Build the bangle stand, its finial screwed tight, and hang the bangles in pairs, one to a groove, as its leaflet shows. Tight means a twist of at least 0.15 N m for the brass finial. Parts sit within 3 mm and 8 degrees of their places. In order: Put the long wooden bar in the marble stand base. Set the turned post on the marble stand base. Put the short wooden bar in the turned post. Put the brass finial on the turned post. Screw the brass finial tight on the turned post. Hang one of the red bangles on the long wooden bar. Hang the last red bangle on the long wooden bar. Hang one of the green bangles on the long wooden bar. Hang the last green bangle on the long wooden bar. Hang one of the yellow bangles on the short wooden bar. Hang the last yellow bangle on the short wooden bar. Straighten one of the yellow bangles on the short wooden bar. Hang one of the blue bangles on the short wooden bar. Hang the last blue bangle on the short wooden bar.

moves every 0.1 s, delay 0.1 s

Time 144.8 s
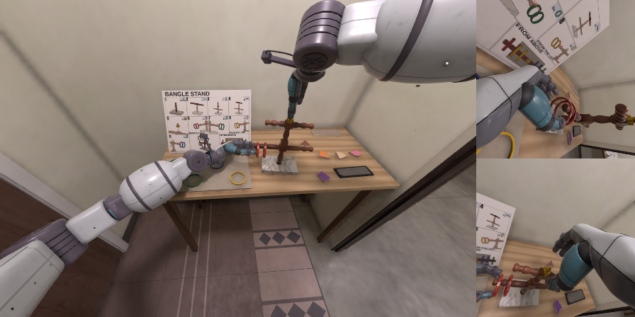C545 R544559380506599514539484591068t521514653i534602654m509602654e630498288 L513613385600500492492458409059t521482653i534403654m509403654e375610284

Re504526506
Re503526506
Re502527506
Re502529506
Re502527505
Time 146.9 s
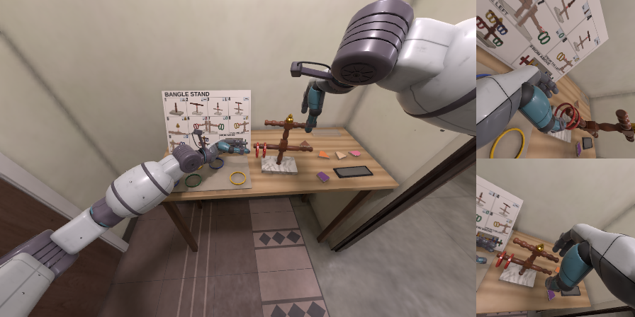C545 R551560359505599514522485596068t521514653i534602654m509602654e645532279 L502610385599515508513458410067t521486653i534398654m509398654e371613278

R473511482496482500500 L472465502505497510500
R465513491497483499500e494502510 L470457503506502510500
R459514496497482500500e486501518 L471456503506504509500
R454515500497482500500 L471456503506505509500
R452517503497483500500 L471456502507505509500e474459505
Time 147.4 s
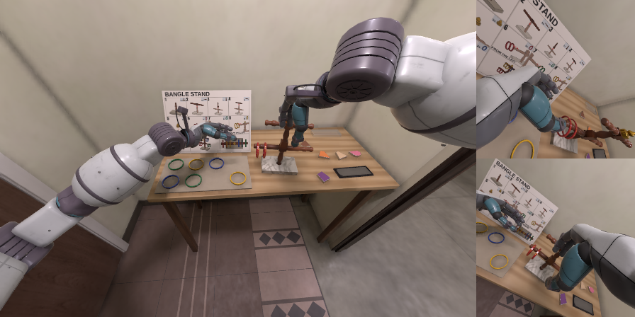C545 R534567351502599510489491599068t521514653i534602654m509602654e645534280 L487591386594532512522471407068t521486653i534398654m509398654e362601278

R452519504497484500500 L471455502507505508500e476460503
R452520503498485501500 L471456502506505508500e479463501
R452521503498487501500 L471456502506504508500e482465500
R452521504498488501500 L471455502507504509500
R452523504499488501500 L471455503507505509500
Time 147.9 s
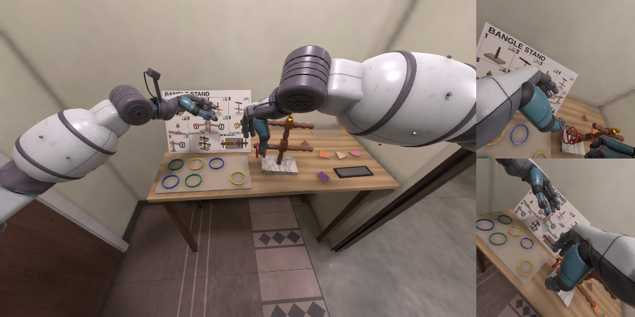C545 R508577353501600505462496592068t521514653i534602654m509602654e631539296 L471567387589545510518486403068t521486653i534398654m509398654e350581280

R453524503499489500500e469513525 L471456503506505508500
R454525503499490500500e467511524 L473458502506504508500
R454525503499490501500e466512522 L475461501506503507500
R455525503499491501500 L483475501504502505500
R455525503500492501500 L494491501
